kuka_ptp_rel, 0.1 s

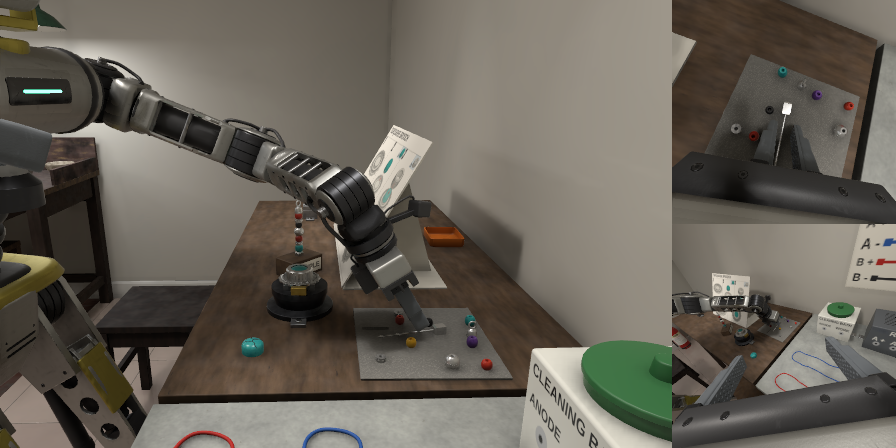R joints -11 47 61 129 -69 88 -28, 321 -337 313, 66 65 -38, 73 -68 9, 110. L joints 68 5 -79 63 -143 78 73, 607 30 34, 49 12 -86, 24 -97 0, 20. Torso joints 391. Base. Camera 544 -606 346, -8 96 -27, 100 8 0

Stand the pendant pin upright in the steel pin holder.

L: PTP_REL {A1 -0.33, A2 -0.30, A3 -0.19, A4 -0.75, A5 -0.22, A6 -0.63, A7 -0.01}
